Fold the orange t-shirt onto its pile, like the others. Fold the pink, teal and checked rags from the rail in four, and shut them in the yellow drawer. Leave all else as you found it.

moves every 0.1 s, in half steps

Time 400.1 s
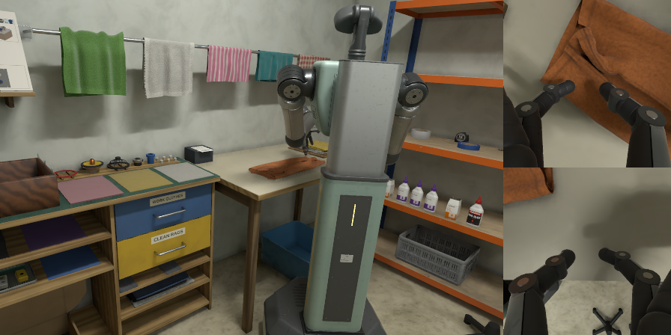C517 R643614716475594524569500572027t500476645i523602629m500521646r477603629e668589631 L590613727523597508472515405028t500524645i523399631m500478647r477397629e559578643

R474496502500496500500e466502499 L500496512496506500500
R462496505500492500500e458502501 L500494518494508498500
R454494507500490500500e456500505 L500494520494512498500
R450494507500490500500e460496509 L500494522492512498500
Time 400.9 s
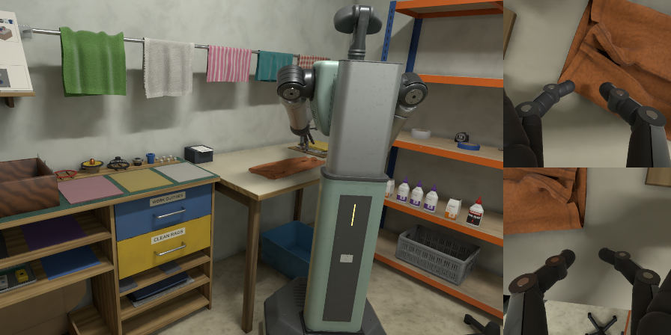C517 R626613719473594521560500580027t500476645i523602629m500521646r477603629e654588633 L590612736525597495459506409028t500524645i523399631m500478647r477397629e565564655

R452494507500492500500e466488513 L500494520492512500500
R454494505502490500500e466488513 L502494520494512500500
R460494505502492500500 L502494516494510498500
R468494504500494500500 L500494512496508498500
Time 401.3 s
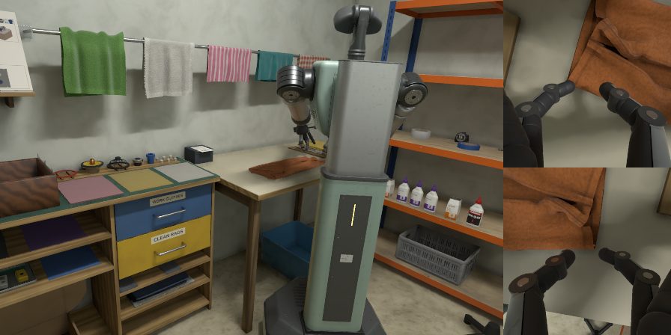C517 R616612721472594519555500584027t500476645i523602629m500521646r477603629e648586636 L591611741525596487450501413028t500524645i523399631m500478647r477397629e566552662

R478496500500496500500 L500494508498506498500
R488496500 L500496502
hold
R500498498
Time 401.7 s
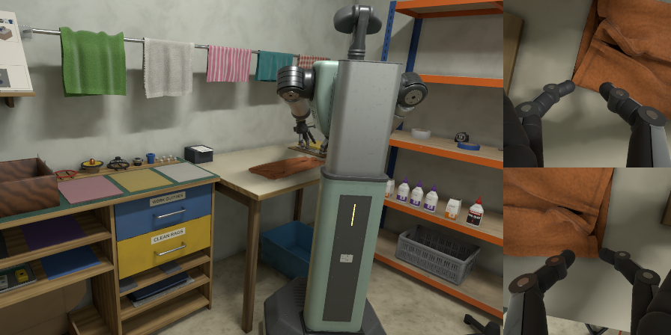C517 R612612722471594518553500585027t500476645i523602629m500521646r477603629e646585636 L591611743526595484447500415028t500524645i523399631m500478647r477397629e566547664

hold
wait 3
L498498494
hold
L498496494
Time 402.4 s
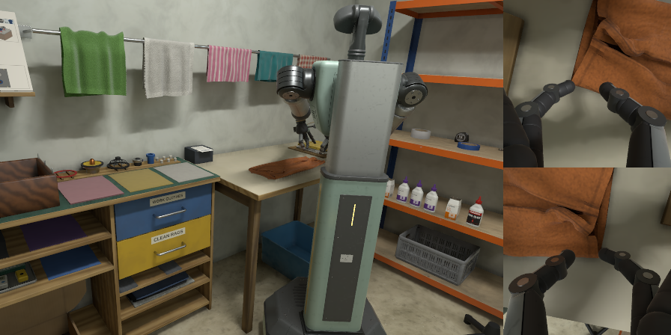C517 R612612722471594518553500585027t500476645i523602629m500521646r477603629e646585636 L591611743526595485447500415028t500524645i523399631m500478647r477397629e566548664

L498496494
hold
R500502498 L498502496
R500516498e494516502 L498516496e498506506
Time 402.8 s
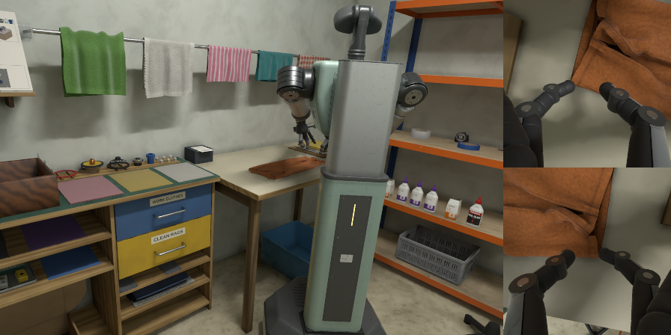C517 R612612722471594518553500585027t500476645i523602629m500521646r477603629e646585636 L591611743526595485447500415028t500524645i523399631m500478647r477397629e566548664

R500532498e494534504 L498532496e500524506
R500542498e496542504 L500542496e498536504
R500536498e496538504 L500536498e498536504
R500528498e496532504 L500528496e498528502
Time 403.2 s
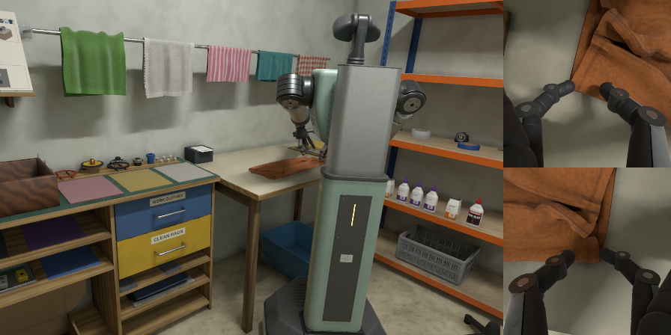C517 R612619722471594518553500585027t500476645i523602629m500521646r477603629e646594636 L591619743526595485447500415028t500524645i523399631m500478647r477397629e566556664

R500510498e496514504 L498510494
R500500498e496500504
hold
hold
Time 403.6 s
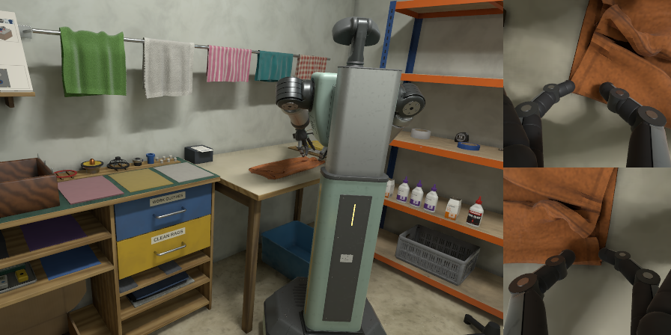C517 R612622722471594518553500585027t500476645i523602629m500521646r477603629e646596636 L591621743526595485447500415028t500524645i523399631m500478647r477397629e566558664

hold
R500506496 L498504496
R498510494500498502500 L498508496
R498512494 L498510496500500502500
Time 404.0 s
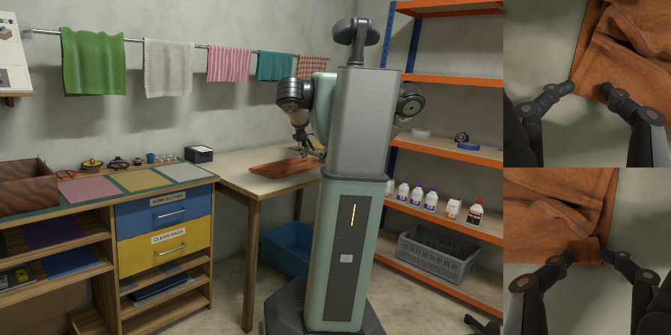C517 R612623721471594518552500585027t500476645i523602629m500521646r477603629e645596635 L591622743526595485447500415028t500524645i523399631m500478647r477397629e566558664

R498512494 L498510496
R500508494
R500502496
hold
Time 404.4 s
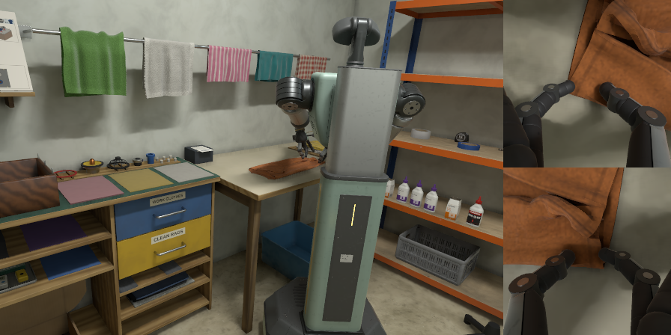C517 R612625721470594518552500585027t500476645i523602629m500521646r477603629e644597634 L590624743525596484447500415028t500524645i523399631m500478647r477397629e565558664

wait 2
R498500500 L500502494
R498502500 L500504494
R498504498 L500504494
R498504498 L500504494
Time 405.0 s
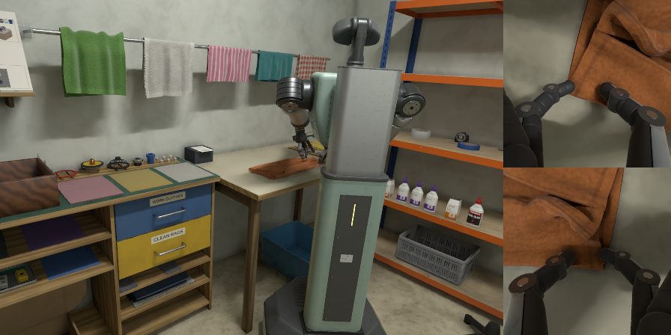C517 R611626721470594518552500585027t500477645i523602629m500521646r477603629e643597634 L591625743525596485447500415028t500524645i523399631m500478646r477397629e566558664

R498504500
R498504500 L500504494
R498506500
Rm500501501 L500506494t500499500
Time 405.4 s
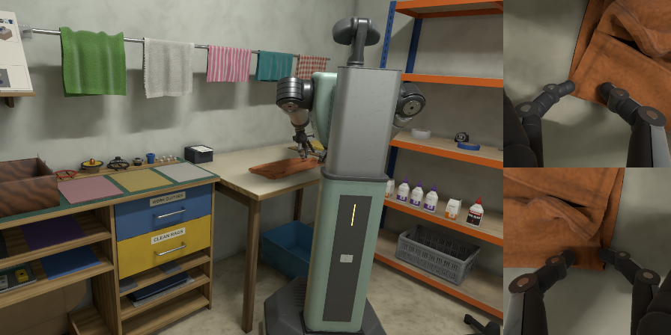C517 R611627721470594518552500585027t500477645i523602629m500521646r477603629e642596634 L591625743525596485447500415028t500524645i523399631m500478646r477397629e566558664

R500504498
L500504494
Rm500502501 Lm500500501
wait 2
Rt500501500m500499500 Lt500498500i500498498m500502500
R498504498t500506499i500498502m500492498r500498502 Lt500496499i500499499m500506498r500501501
R498504496t500511497i500494505m500485495r500494505 L498506492t500491498i500502501m500514496r500506505
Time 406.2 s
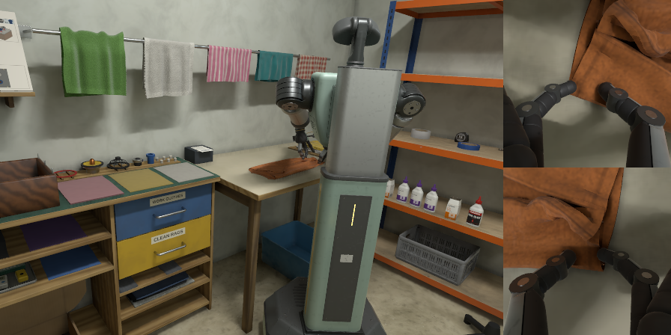C517 R611627721470594518552500585021t500479645i523601630m500517645r477602630e642596634 L591625742525596485447500415023t500522644i523400631m500481645r477398629e566558664

R498504494t500513495m500481493 L498504490t500487496i500505504m500519493
R498504496t500512496i500494505m500485494r500494505 L496504492t500488496i500506505r500506505
R498502496i500494505m500490497r500494505 L498502492t500490497i500505504m500511496r500506505
R498502496t500508498i500493505r500493505 L498502492t500492498i500504502r500506505
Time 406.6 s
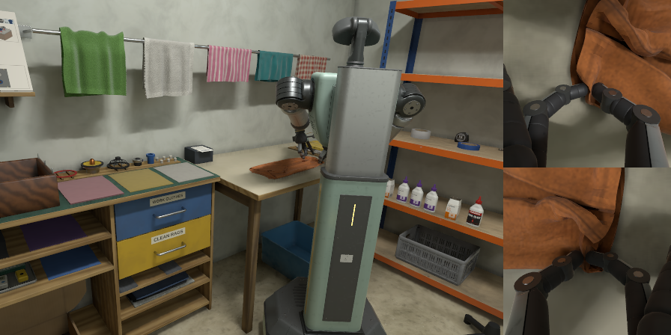C517 R610627720470594518552500585001t500487642i523595635m500506641r477596635e642597633 L590625741525596484448500415002t500513642i523407637m500494641r477404635e566560663

R498504496i500493505m500493498r500493505 Li500503502m500508498r500507505
R498504496t500508498m500492497r500493504 L498504492i500502502r500507504
R498504496i500495503m500491497r500493504 L496504492t500492498i500505503m500509497r500504503
R498504494r500494504 L496504492i500503502m500510496r500505503
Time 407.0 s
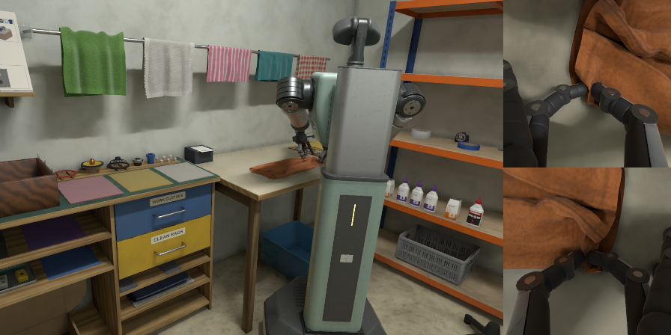C517 R610627720470594518552500585000t500488643i523587641m500506643r477587641e642597633 L590625741525596485447500415002t500512643i523414642m500493643r477411640e566561663

Rt500508497m500490496r500493504 L496506492i500500499r500505503
R496506494i500497501m500489496r500495503 L496506492t500492497i500496497m500511496r500501501
R496506494t500508497i500497501r500497501 L496506492r500501501
R496506492i500497502r500497501 L496506490t500492497m500512496
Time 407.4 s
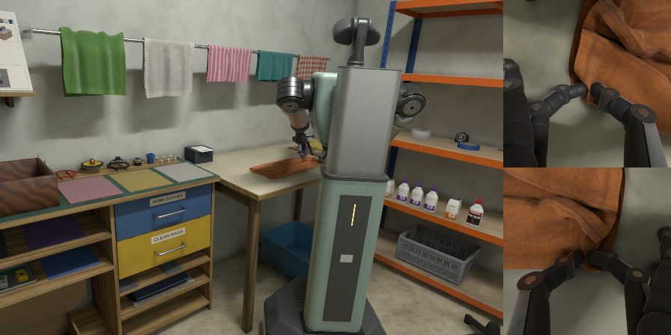C517 R610627720471594519552499585000t500489643i523583643m500507643r477585642e642597632 L590625740525596485447500415002t500512643i523416643m500492643r477414642e566562662

Ri500495502r500496502 Lr500498498
R498506494t500508497i500496502r500494503 L496506492t500492497
R498506494i500498501m500488495
Ri500498501 Lt500491497
Rt500509497 Lm500513495
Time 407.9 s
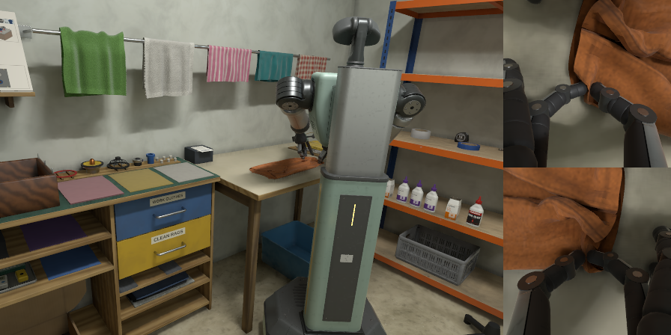C517 R609627719471594519552499585000t500489643i523579645m500507643r477584642e642597632 L590625740525596485447500415002t500511643i523416643m500492644r477416643e566564661

Ri500499500r500495503
Ri500499500
Rr500495502 Lt500491496
Rm500487494r500497501
Rr500496502 Lm500514494
Rr500495502
hold
R498504496 L496504494
R496498494 L494496492
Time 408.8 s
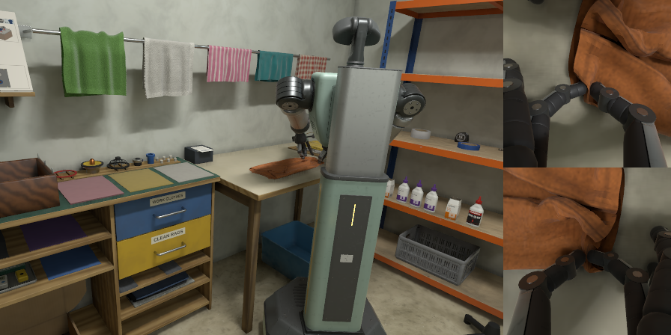C517 R609627719471594519552499585000t500489643i523577645m500507644r477582643e642597632 L589625740525596485447500415001t500511643i523416643m500492644r477416643e565564661

R494488492498502502500 L494488490500500502500
R492476490500502504500t500509496r500496502 L492476490502500504500
R492468488m500488495 L490468486
R490468486504502504500t500505498m500493498 L488466484506500502500t500490496
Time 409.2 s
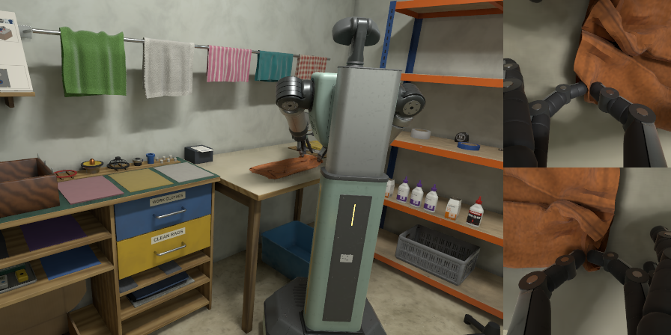C517 R608623718469593519553500585000t500489643i523577645m500507644r477578645e645598633 L588621738523596486447500415001t500512644i523416643m500493644r477417643e564568659

R488470484506502504500t500502499m500497499 L486468484508498502500
R486472482508504502500t500503499i500501499r500501500 L486472482508498502500
R486472484510504500500i500502499m500496499r500502499 L486474482510498500500
R484476484510502500500 L486478482510498500500m500514494
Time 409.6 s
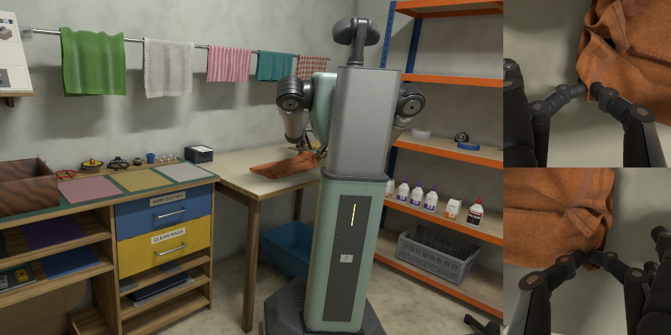C517 R604616714468591526555495583001t500489644i523578645m500507644r477579645e648599631 L585614734522597494449506414001t500511644i523416643m500492644r477417643e560576655

R486480484508502500500i500502499 L486480482508498500500
R488484486506502502500r500501500 L488484486504500500500e492522484
R492488488504502502500 L490488490504500500500e500518486
Lt500489495
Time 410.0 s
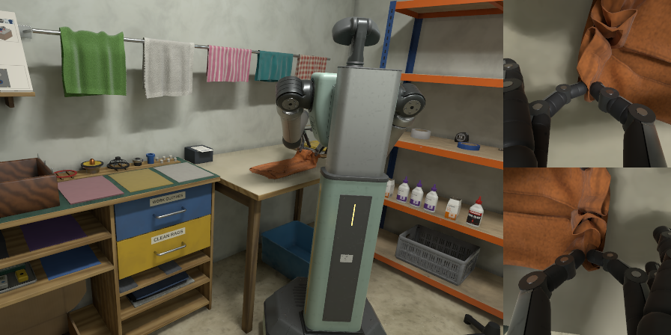C517 R602614712468590530556493582001t500488644i523580644m500507644r477580644e650600630 L582612732522597498449510414001t500512644i523416643m500493644r477417643e557582651

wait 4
L500498496
L500498498
hold
hold
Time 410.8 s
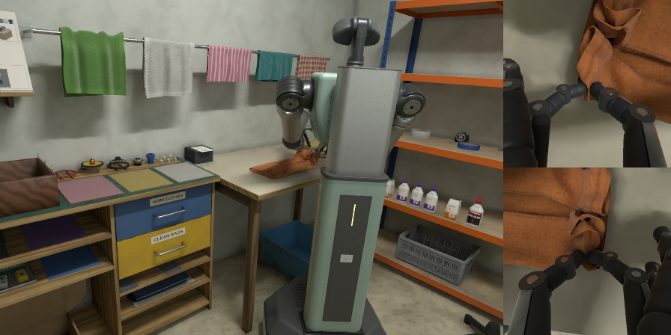C517 R602614712468590530556493582001t500488644i523580644m500507644r477580644e650600630 L582612732522597498449510414001t500512644i523416643m500493644r477417643e557582651

hold
B498501500
B490508500
R500496496 L500498496 B478518500
R496494492502500498500 B468526500
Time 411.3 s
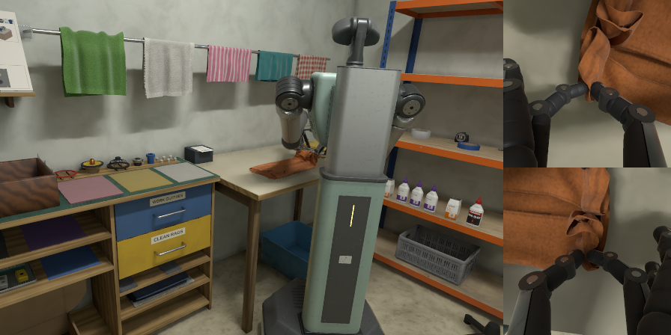C517 R600614708467590529556494582001t500488644i523580644m500507644r477580644e647600625 L580612729522598497449509414001t500512644i523416643m500493644r477417643e553582646

B464529500
B467527500
B477519500
B490508500
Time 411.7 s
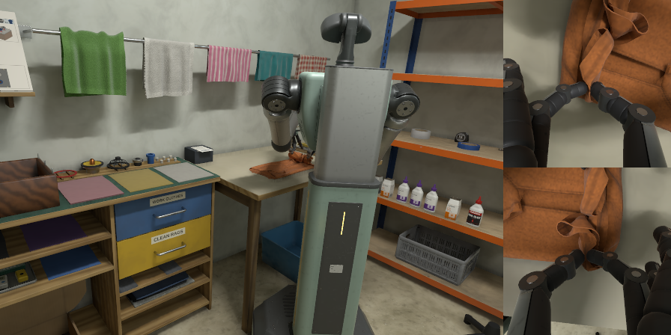C517 R587613692469590531556491582001t500488644i523580644m500507644r477580644e636600612 L567611713523597498449510414001t500512644i523416643m500493644r477417643e542582632

L508504508
hold
hold
hold
